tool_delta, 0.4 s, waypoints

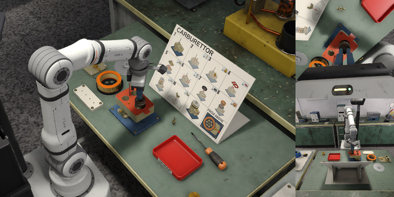R -34 1135 1078, -1 100 -1, -11 -1 -99, 10. Base. Camera 1292, 0 73 68, 100 0 0

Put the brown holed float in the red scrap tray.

R545549483500500500490 B500500500
